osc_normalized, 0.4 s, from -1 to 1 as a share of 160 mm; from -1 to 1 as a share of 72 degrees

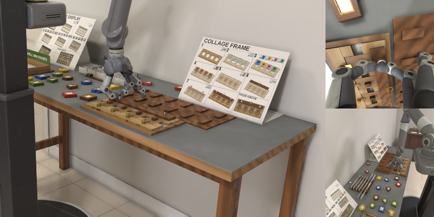R 310 -222 35, 9 -4 -99, 92 -37 10, 0, tips 0 -17 156, 30 106 171, 0 2 152, -30 98 174. Base. Camera -1016 -1187 539, 82 47 -32, 51 -86 6

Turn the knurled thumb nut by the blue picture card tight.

[-0.010, 0.002, 0.009, 0.000, 0.000, 0.000, 1.00, 0.000, 0.041, -0.019, 0.000, 0.044, -0.026, 0.000, -0.063, -0.028, 0.000, 0.064, -0.036, 0.000, 0.000, 0.000]
